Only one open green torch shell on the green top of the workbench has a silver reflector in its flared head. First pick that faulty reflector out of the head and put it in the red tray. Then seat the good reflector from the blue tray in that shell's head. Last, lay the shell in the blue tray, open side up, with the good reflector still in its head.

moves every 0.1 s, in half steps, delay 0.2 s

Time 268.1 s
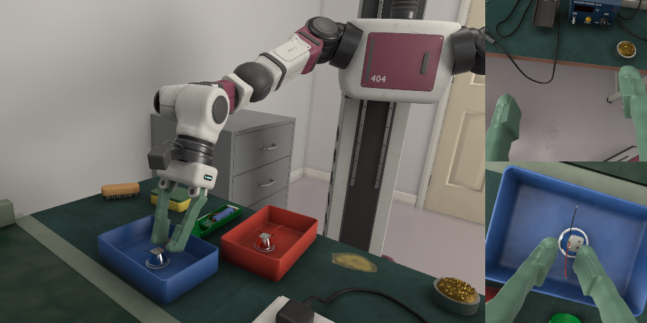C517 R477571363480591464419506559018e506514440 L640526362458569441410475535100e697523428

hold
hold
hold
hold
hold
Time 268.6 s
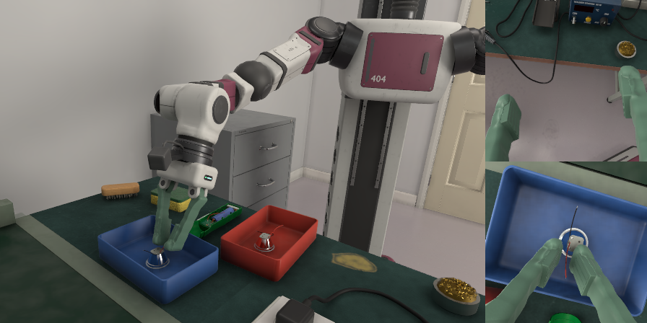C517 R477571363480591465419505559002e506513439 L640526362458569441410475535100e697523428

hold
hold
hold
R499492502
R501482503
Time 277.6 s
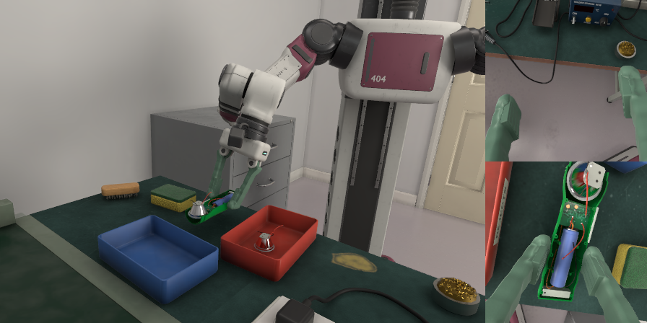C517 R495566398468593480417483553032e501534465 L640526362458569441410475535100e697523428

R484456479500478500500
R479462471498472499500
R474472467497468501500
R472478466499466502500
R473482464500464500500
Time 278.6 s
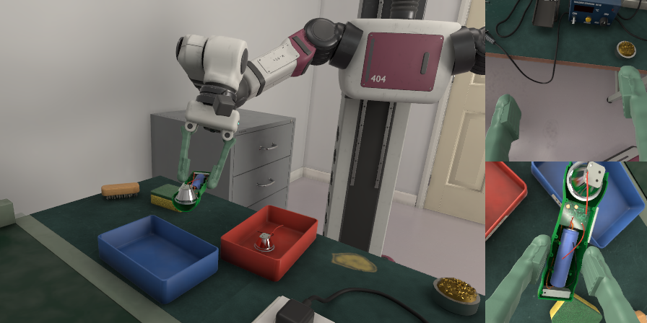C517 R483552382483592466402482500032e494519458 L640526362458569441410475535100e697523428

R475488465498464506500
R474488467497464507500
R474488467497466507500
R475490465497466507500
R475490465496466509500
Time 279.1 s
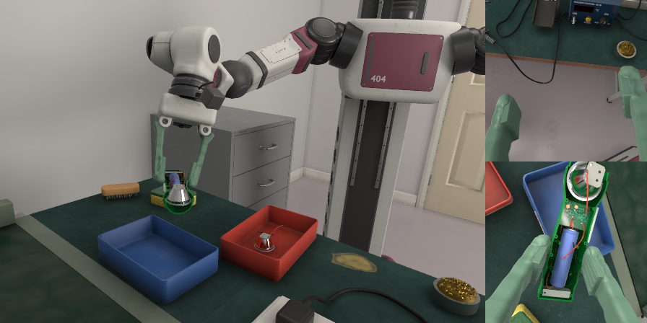C517 R476549372491591460408478468032e495512451 L640526362458569441410475535100e697523428

R477492470496470509500
R480492473497474507500
R484494479498480506500
R490496488499486504500
R496498494499492504500
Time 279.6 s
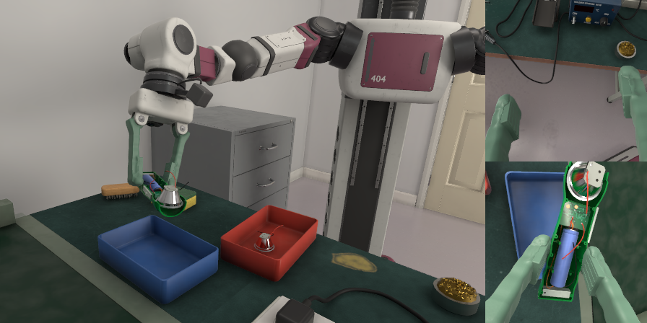C517 R470547364497590457421471446032e499501442 L640526362458569441410475535100e697523428

R499498497499498502500
hold
hold
hold
R502502501 L500498500
R502510501e499514502 Le502502494
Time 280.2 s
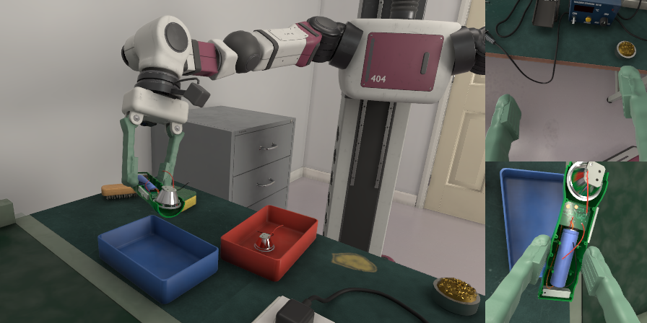C517 R470547363497590456423470443032e500499440 L640526362458569441410475535100e697523428

R500516500e499522502 Le502506490
R500522500e500526500 Le502508488
R500526500e500528500 Le501508487
R499532502e500534500 Le501510485
R499536502e500538500 Le500512483
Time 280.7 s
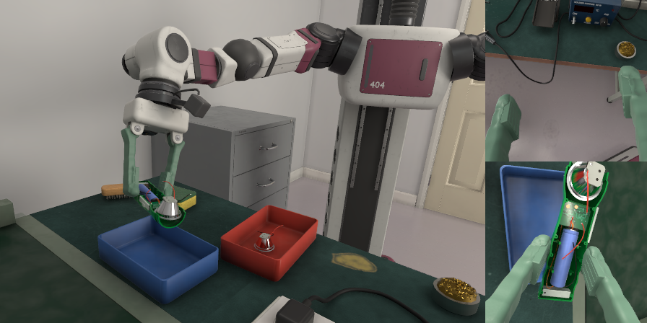C517 R470552363497590456423470443032e500504440 L640526362458569441410475535100e697525426

R500538500e500540500 Le500512483
R500538500e500540500 Le497512484
R500538500e500538500 Le497512484
R500536500e500538500 Le497512486
R500532500e500534500 Le497510486
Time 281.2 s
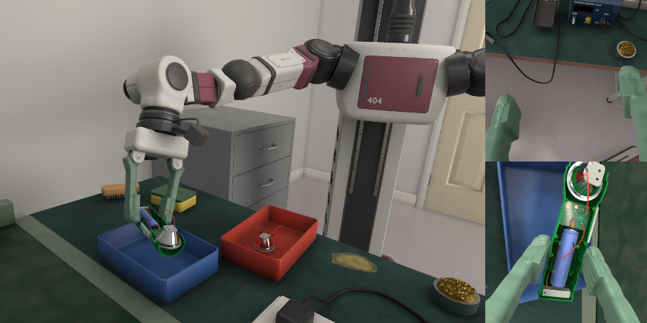C517 R470563364497590456423470443032e499515441 L640526362458569441410475535100e697529422

R500528500e500530500 Le498510489
R500522500e500524500 Le497508492
R500516500e500518500 Le498506495
R500510500e502510501 L500502500
hold
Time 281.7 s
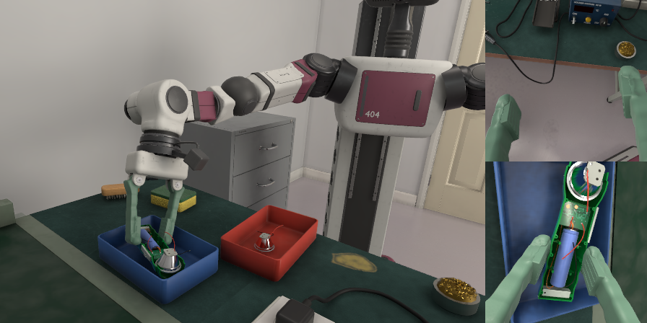C517 R470570363497590456423470443032e499523440 L640526362458569441410475535100e696531419

hold
hold
R502506501
R502510501
R500512500
R500510500
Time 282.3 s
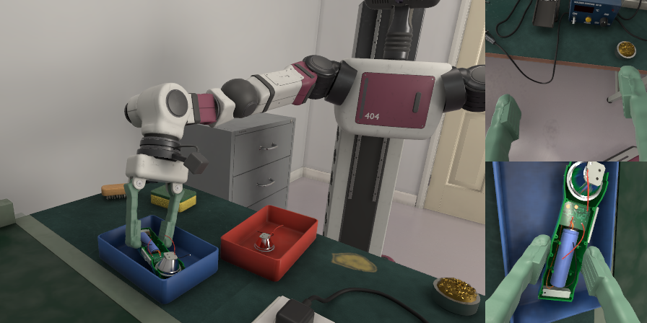C517 R470572363497590456423470443032e500524440 L640526362458569441410475535100e696531419

R500506500
hold
hold
hold
R500498500500500500508
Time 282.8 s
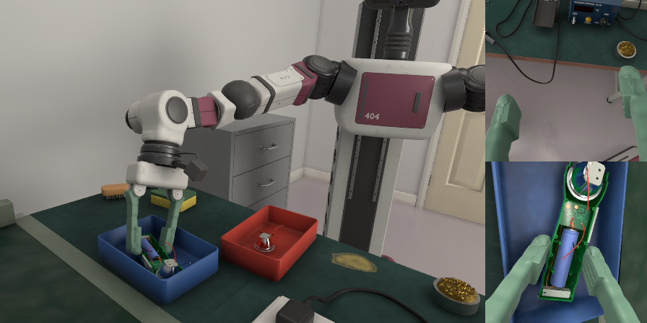C517 R470574363497590456423470443032e500524440 L640526362458569441410475535100e696531419

hold
R500498500500500500510
hold
hold
hold
hold
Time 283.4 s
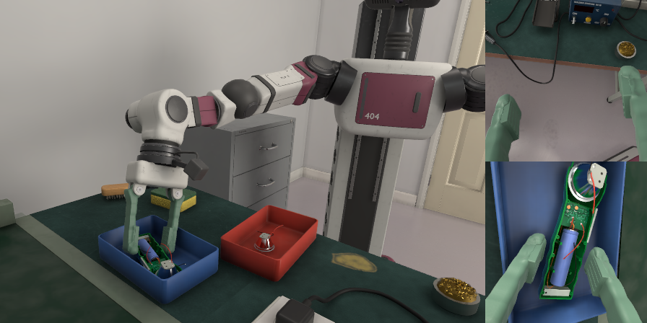C517 R470573363497590456423470443042e500523440 L640526362458569441410475535100e696531419

hold
hold
R500500500500500500496
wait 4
R500500500500500500504
hold
hold
R498500499
hold
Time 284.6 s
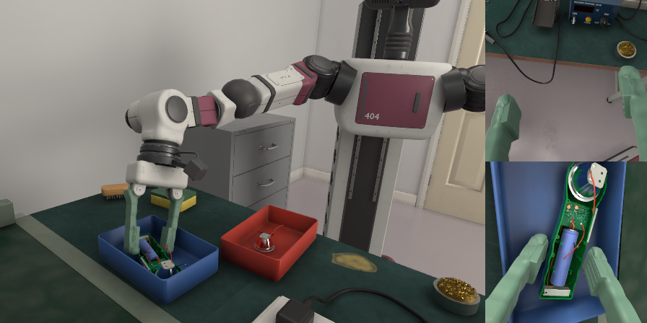C517 R470574363497590456423470443038e500523440 L640526362458569441410475535100e696531419

hold
hold
hold
R501492503
R500480504
R499464508
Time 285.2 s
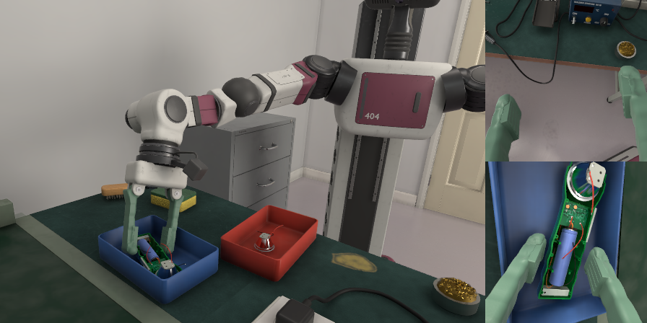C517 R470573363497590456423470443042e500523440 L640526362458569441410475535100e696531419

R500450511
R503436514500500500504
R509428521
R517426528500500500515
R528426538
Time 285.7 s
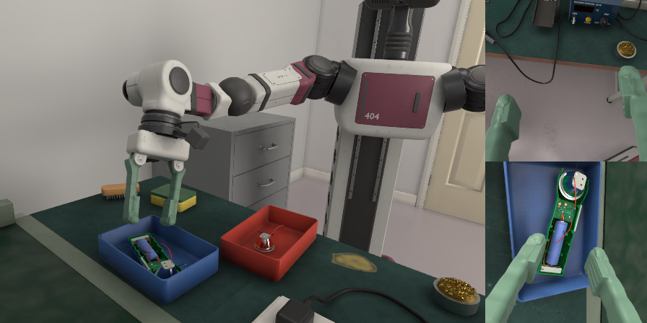C517 R470558367497590456423470444042e496522444 L640526362458569441410475535100e696531419

R534432541501498498522
R533442538
R525456529501500498511
R518468520
R512480513
